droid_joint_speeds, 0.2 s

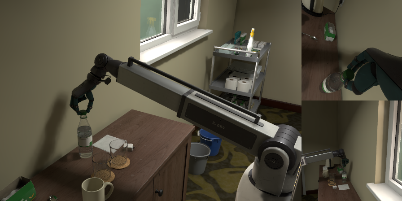R joints 5 101 280 31 -82 -58, 845 38 228, 0 0 -100, 58 81 0, 26, tips 15 26 122, 24 67 123, 6 67 123, -8 29 69, -17 31 60. Torso joints 583. Camera 32 942 806, 43 -81 -40, -88 -48 3

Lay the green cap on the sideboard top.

[0.00, 0.01, 0.001, 0.00, -0.01, 0.01, 0.89, 0.000, 0.000, 0.000, 0.000, 0.000, 0.000, 0.000, 0.000, 0.000, 0.001, 0.002, -0.010, 0.000, 0.000, 0.000, 0.000]
